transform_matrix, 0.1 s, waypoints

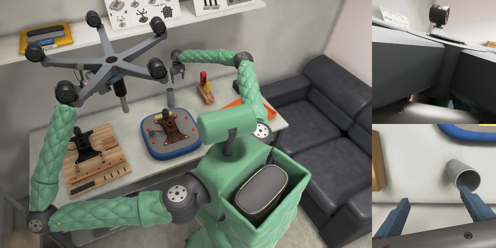R 944 -476 1021, 0 0 -100, 10 99 0, 82. L 531 151 1638, -4 -100 7, -100 4 0, 49. Base. Camera -294 517 2251, 51 -44 -74, -67 -74 -3
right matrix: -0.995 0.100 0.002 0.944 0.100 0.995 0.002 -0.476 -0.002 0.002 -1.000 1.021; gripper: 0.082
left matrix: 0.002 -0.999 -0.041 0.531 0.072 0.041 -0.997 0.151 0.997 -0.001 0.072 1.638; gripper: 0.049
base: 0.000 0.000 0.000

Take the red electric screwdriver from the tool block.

right matrix: -0.991 0.135 0.000 0.925 0.135 0.991 0.002 -0.544 0.000 0.002 -1.000 1.052
left matrix: 0.005 -0.999 -0.040 0.531 0.071 0.041 -0.997 0.150 0.997 0.002 0.071 1.642; gripper: 0.040
